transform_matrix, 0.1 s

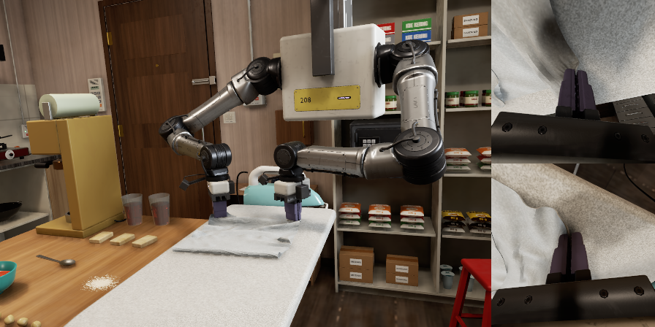R 338 -260 915, 0 0 -100, -75 -66 0, 2. L 297 -40 916, 0 0 -100, -93 38 0, 2. Base. Camera 1243 346 1248, -86 -48 -17, -48 88 -6
right matrix: 0.658 -0.753 0.002 0.338 -0.753 -0.658 0.000 -0.260 0.002 -0.002 -1.000 0.915; gripper: 0.002
left matrix: -0.378 -0.926 0.002 0.297 -0.926 0.378 -0.004 -0.040 0.003 -0.003 -1.000 0.916; gripper: 0.002
base: 0.000 0.000 0.000

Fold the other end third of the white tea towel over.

right matrix: 0.520 -0.854 0.003 0.360 -0.854 -0.520 -0.001 -0.257 0.002 -0.002 -1.000 0.939; gripper: 0.000
left matrix: -0.216 -0.976 0.004 0.319 -0.976 0.216 -0.005 -0.036 0.004 -0.005 -1.000 0.941; gripper: 0.000
